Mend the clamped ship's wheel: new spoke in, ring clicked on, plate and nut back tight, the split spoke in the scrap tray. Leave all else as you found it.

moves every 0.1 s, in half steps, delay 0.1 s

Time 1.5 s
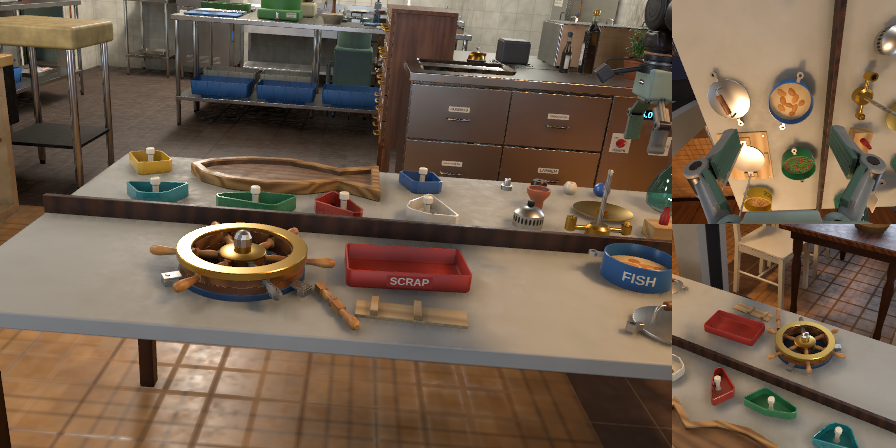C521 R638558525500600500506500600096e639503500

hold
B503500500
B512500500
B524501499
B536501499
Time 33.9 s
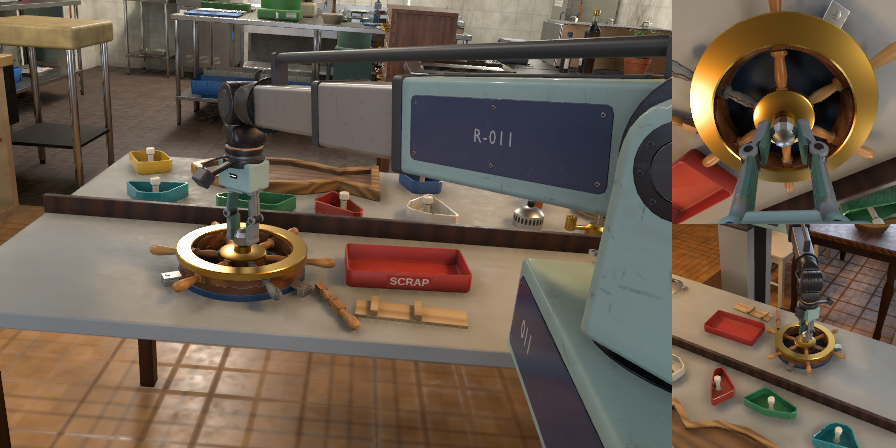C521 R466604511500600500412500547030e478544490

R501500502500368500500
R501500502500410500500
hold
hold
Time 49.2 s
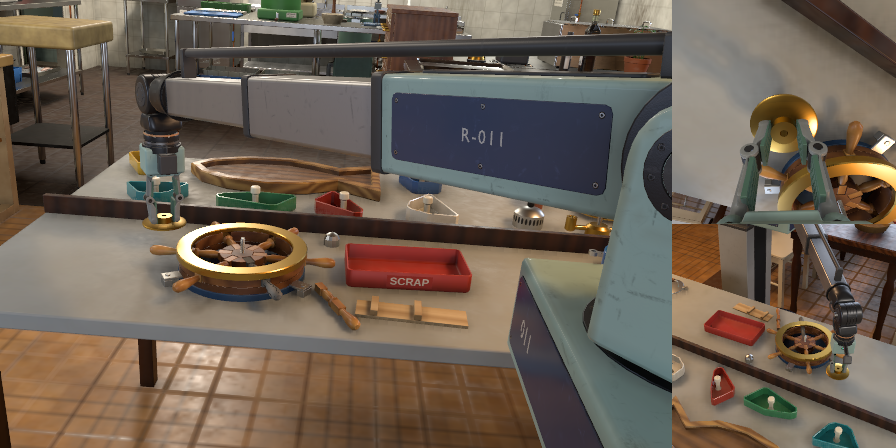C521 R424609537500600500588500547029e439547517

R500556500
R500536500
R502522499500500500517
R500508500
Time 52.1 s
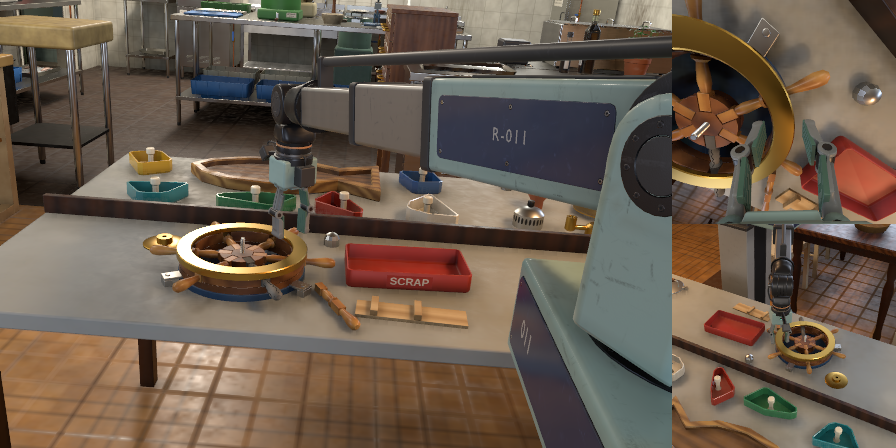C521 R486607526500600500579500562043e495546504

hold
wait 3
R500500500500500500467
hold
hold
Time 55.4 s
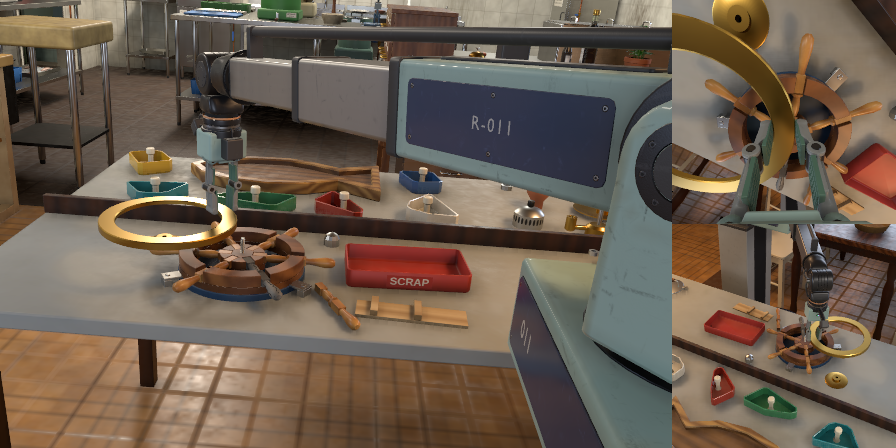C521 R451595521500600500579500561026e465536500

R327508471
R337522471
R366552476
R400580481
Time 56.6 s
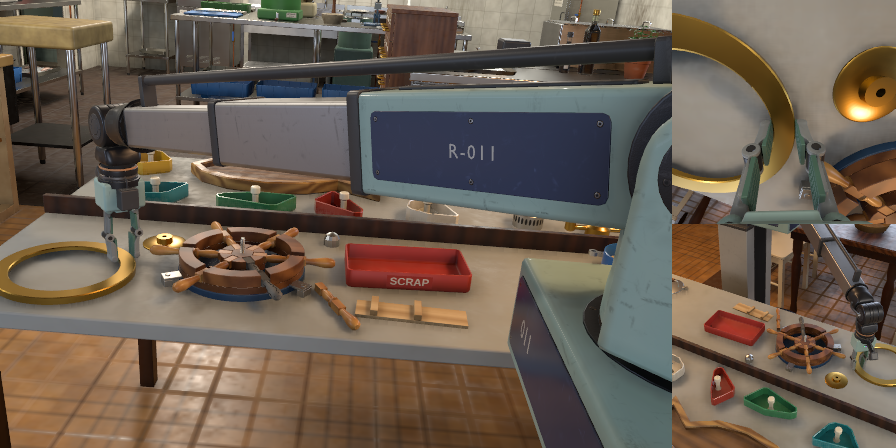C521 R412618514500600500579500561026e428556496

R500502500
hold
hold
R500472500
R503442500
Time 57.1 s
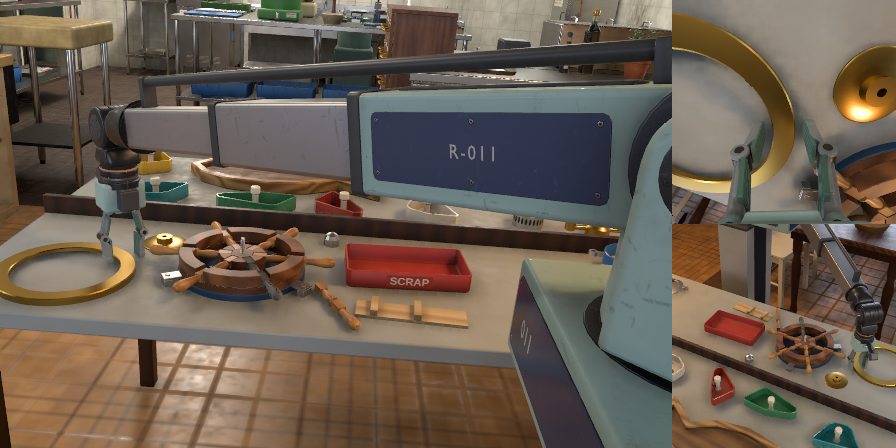C521 R412618514500600500579500561044e428557496

R510408497
R527394492500502500500
R561404484500506500500
R595422476500508500500
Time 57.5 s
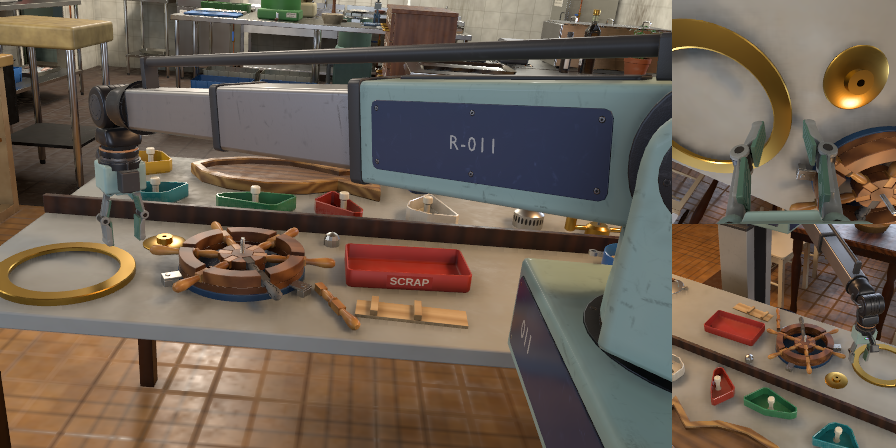C521 R413608514500600500579500561044e430547496

R629452464500512500500
R650474459500514500500
R662490454500514500500
R666496454500514500500
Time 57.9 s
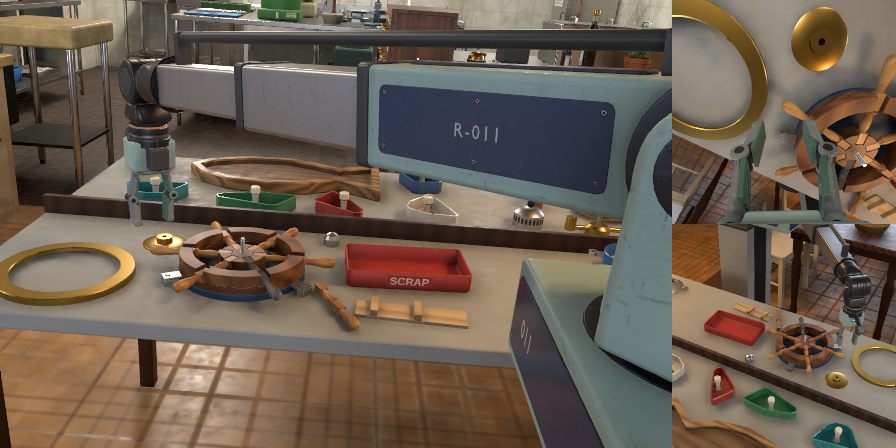C521 R429598510500600500582500557044e445538490

R668500452499514498500
R666506454499514498500
R651522457499514498500
R630542463500512500500
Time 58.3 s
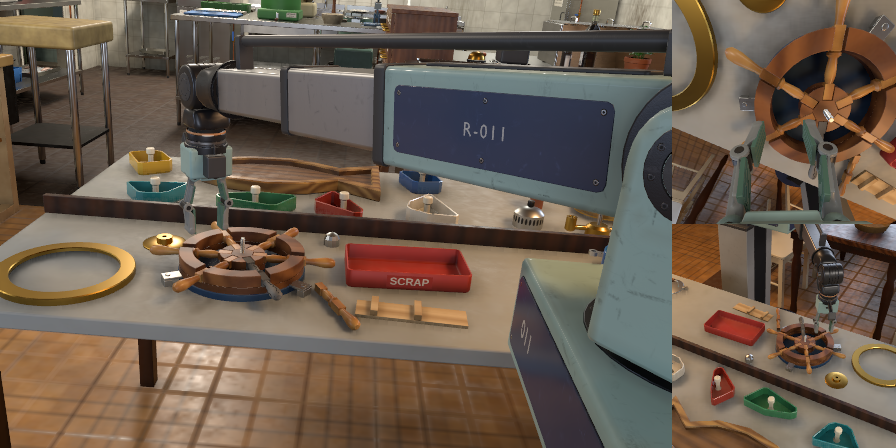C521 R454598502500600500586500551044e469538482

R593562474
R556576485500504500492
R528574494
R510564497
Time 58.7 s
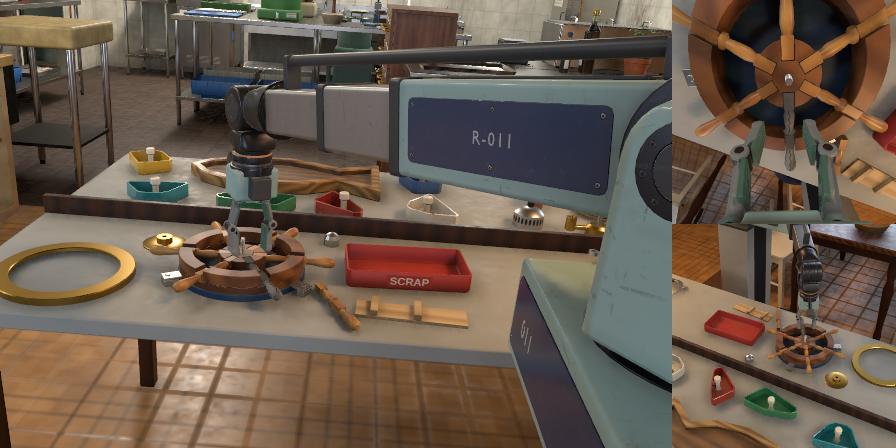C521 R471605498499600500589501546044e485544477

R503542498
hold
hold
hold
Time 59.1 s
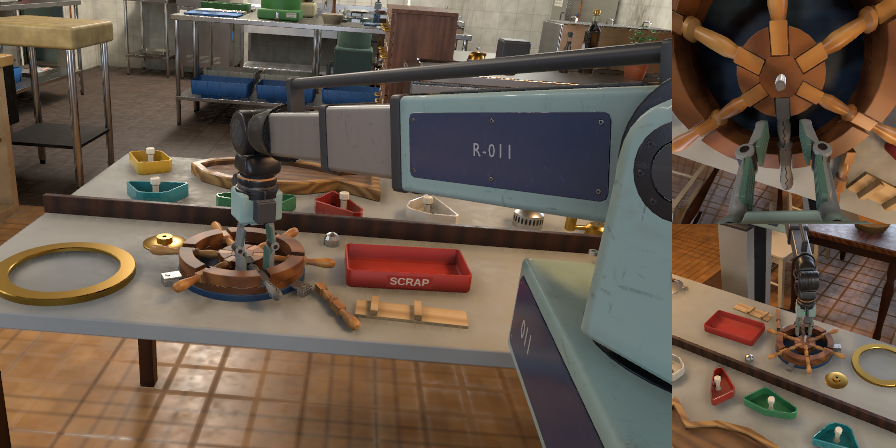C521 R473613497500600500589500546036e486551477

hold
hold
hold
R500500500500500500464
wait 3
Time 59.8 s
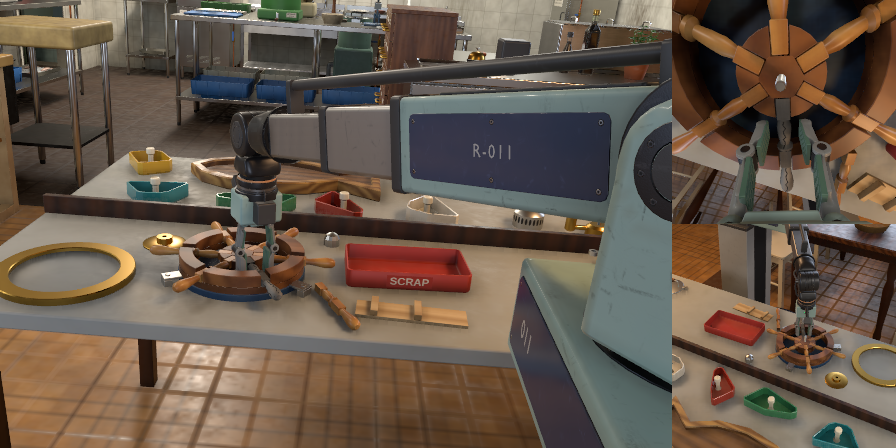C521 R473613497500600500589500546028e486551477

hold
hold
R500488500
R500466500
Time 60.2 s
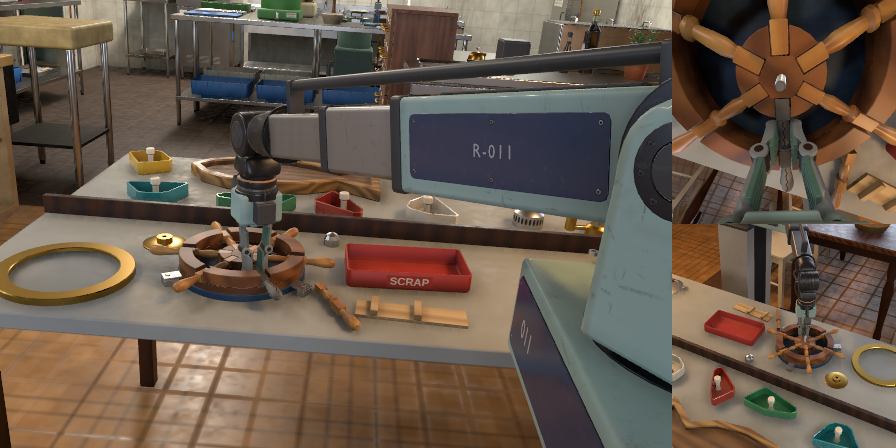C521 R473613497500600500589500546013e486551477

R500444500
R500428500
R504418502500498500500
R514410505500494500500
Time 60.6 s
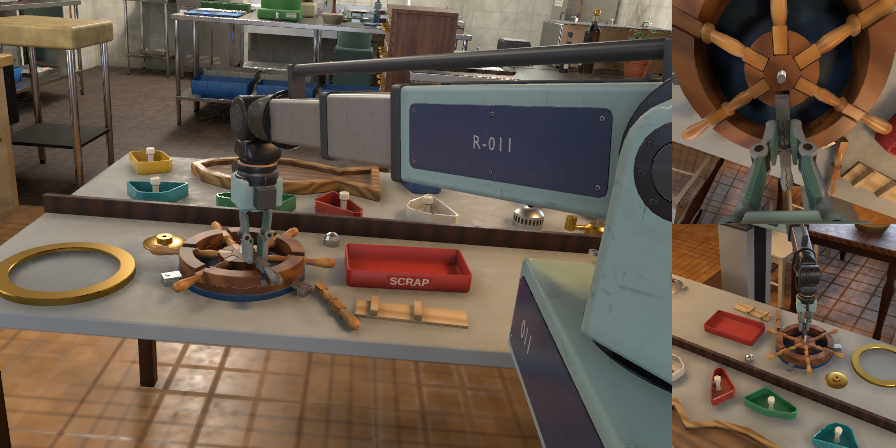C521 R473606497500600500589500546013e486546476

R534412512500482500500
R563418520500468500500
R594436531500452500500
R623458539500438500500
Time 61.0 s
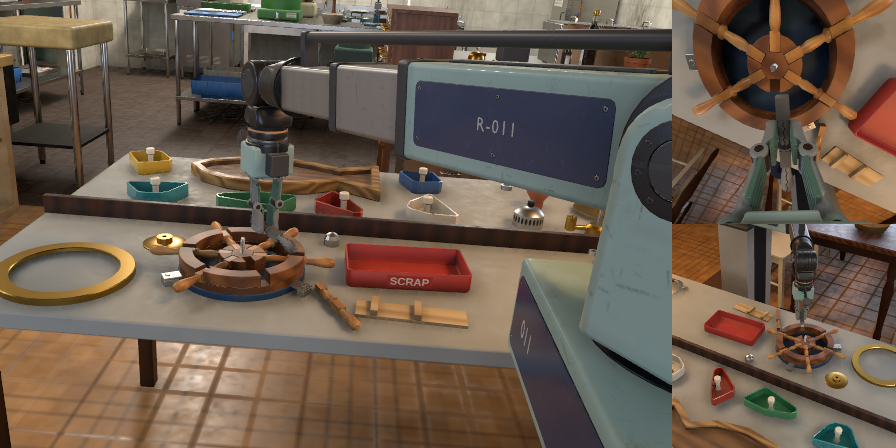C521 R478592499500600500584500555013e489534477

R644478546500426500500
R653490549500420500500
R660496551499416498500
R660498551502416499500
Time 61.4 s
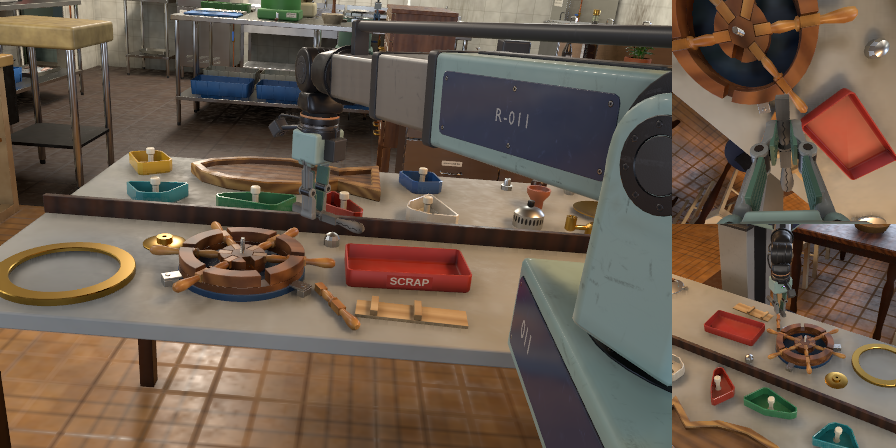C521 R499588506499600500558501581013e506530482

R657500551502418499500
R649500547502422499500
R630500542502432499500
R603500532500444497500
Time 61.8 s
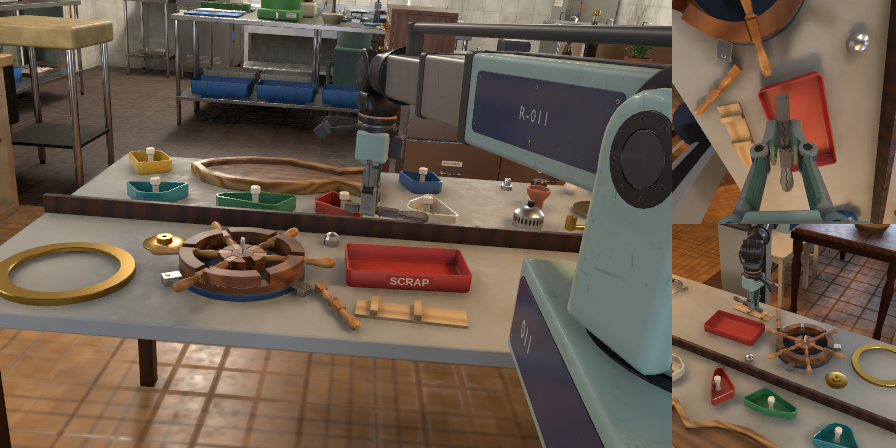C521 R522588513499600500520500598013e527530489

R571500524499462498500
R540500512499478498500
R518500507500490500500
hold
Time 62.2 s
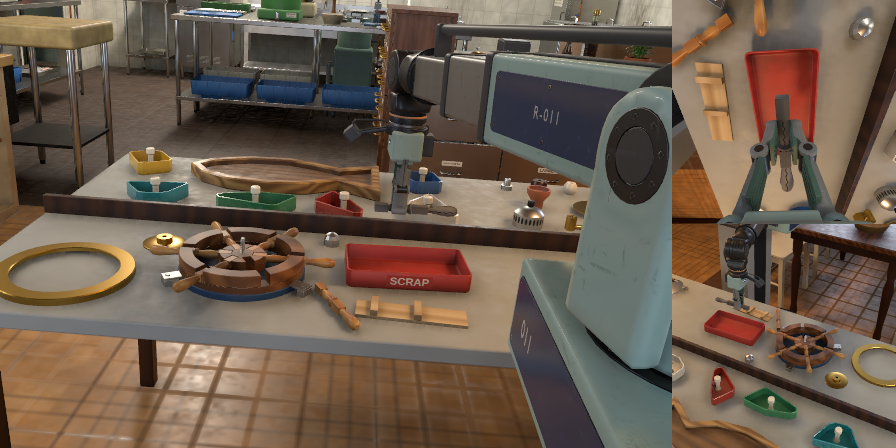C521 R533588517500600499499501600013e538530493

R503500500
hold
hold
hold
R493530500
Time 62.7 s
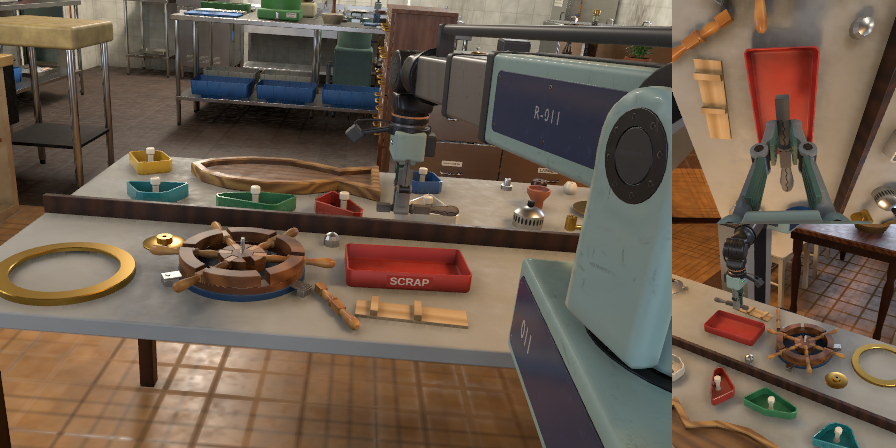C521 R534588517500600500498500600013e539530493

R487562500500500497500
R483598501
R484618502
R488622501
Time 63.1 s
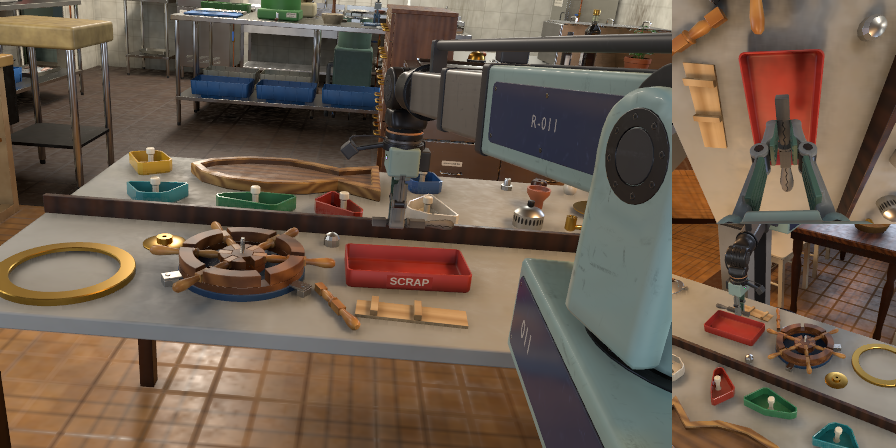C521 R532598517501600500498500600013e537536493

R493612500
R496590501
R497566500
R499540498
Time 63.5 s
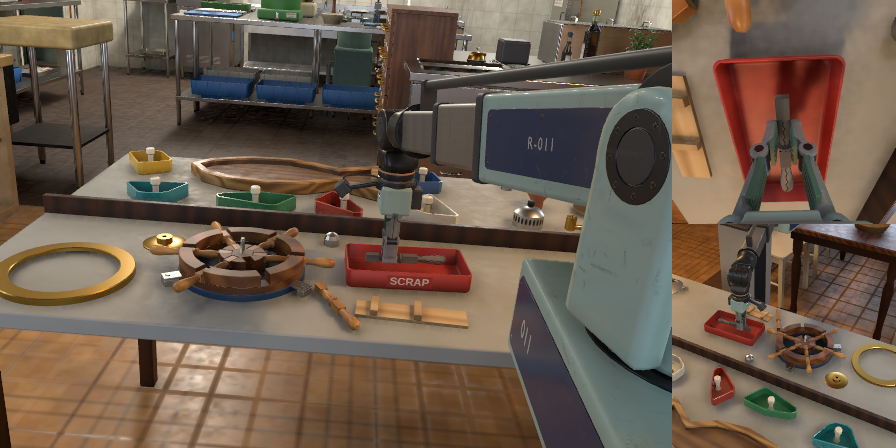C521 R531614517501600500498500600013e535551494

R500520500500502500517
hold
R500502500
R500500500500500500500
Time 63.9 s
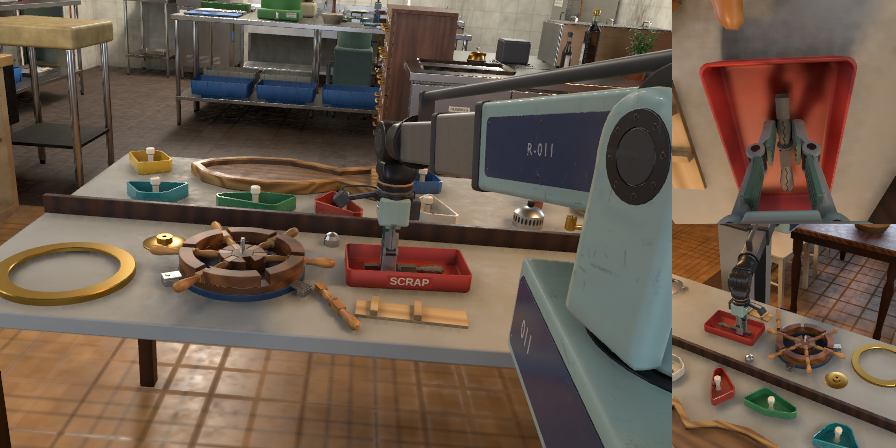C521 R531618517501600500499500600028e535555494

hold
hold
R500500500
R500496500
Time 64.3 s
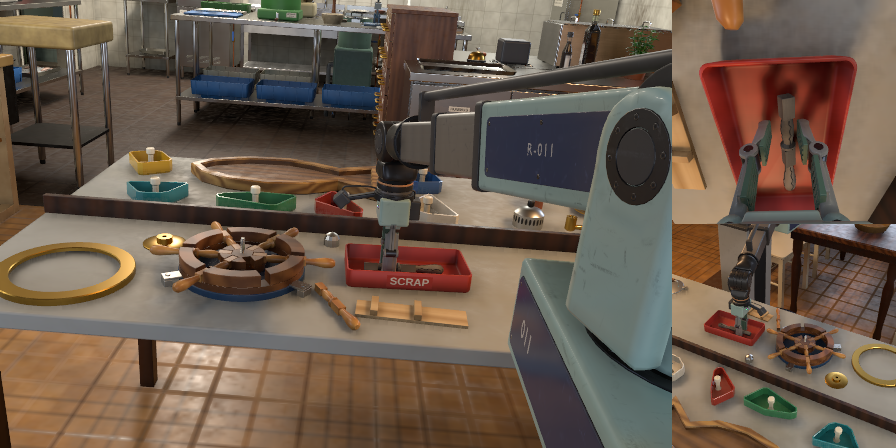C521 R531618517501600500499500600030e535555494

R500474500
R499444498
R494412492500508500500
R487392483500518500500
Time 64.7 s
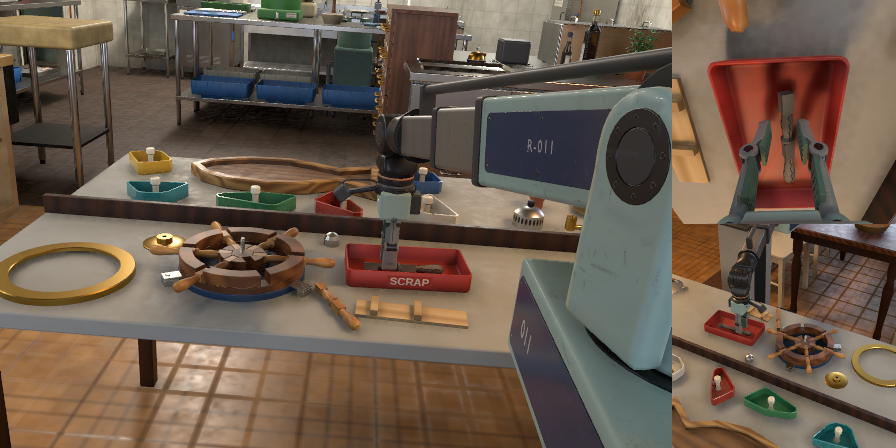C521 R531613517501600500499500600030e535552494

R467396460500546500500
R446414433500572500500
R425444409500600500500
R412468391501618502500
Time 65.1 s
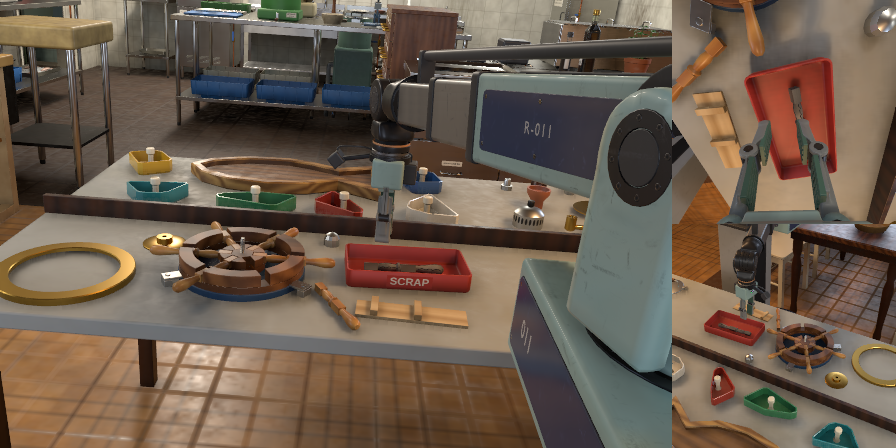C521 R526598511501600500522500597030e532539489

R407488388501624502500
R409498391501622502506
R425506409501602502500
R444512430500578500500
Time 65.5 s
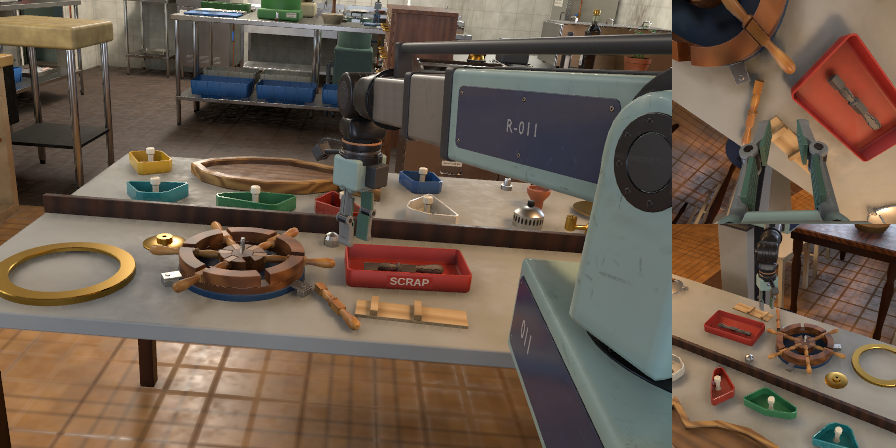C521 R512596495501600500575499566030e522536473

R467512457498548501500
R483508478498526501500
hold
hold
